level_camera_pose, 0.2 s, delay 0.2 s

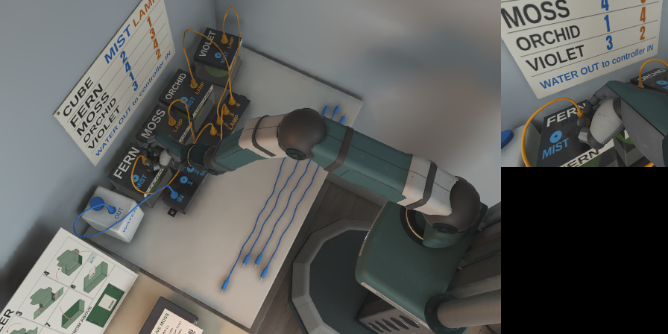R -278 1219 498, -78 55 -30, -39 -4 92, 2, tips 17 34 107, 18 58 108, 7 44 74. Base. Camera 1361, 1 93 37, 100 -2 0
R430805375422555470461496592002t500500500i500500500m500500500 B500500500

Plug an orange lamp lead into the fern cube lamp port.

R430805375422555470461496592000t502514491i503485490m500500497
